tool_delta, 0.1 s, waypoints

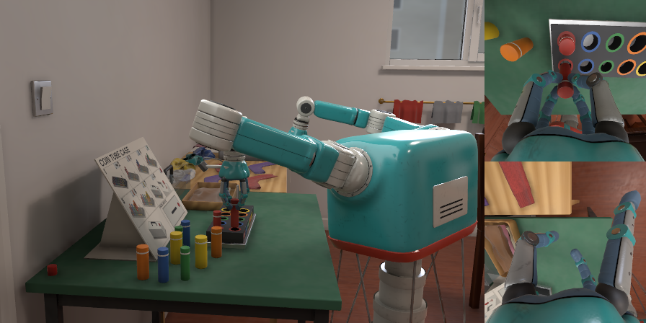R 203 330 1834, -19 97 16, 57 24 -78, 31, tips 0 -22 123, 90 0 114, 0 22 123, -96 0 108. L -17 361 1258, 1 100 0, -63 1 78, 17, tips 0 15 123, 14 0 123, 0 -16 122, -16 0 123. Base. Camera 481, 0 19 98, 100 -1 0

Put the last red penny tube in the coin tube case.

R500500500t500500500i504500497m500500500r500500501 L500501502500500500485t500484491i477500486m500522487r522500487 B500500500
